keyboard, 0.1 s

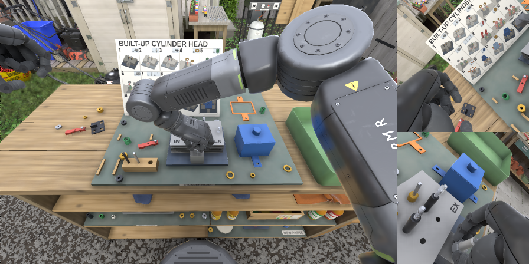R -4 404 312, 2 100 0, 100 -2 9, 12, tips 13 33 124, 24 58 124, 7 62 125, -10 43 55, -22 42 51. L -332 175 295, -1 100 -1, -26 -1 -97, 17, tips 17 -24 106, 17 -70 108, 6 -44 74, -10 -40 66, -22 -39 59. Base. Head 0 45. Camera 494, 0 73 68, 100 0 0

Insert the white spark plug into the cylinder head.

R> q1 x12 thumb -1 -9 4 index 1 1 1 middle 1 5 3
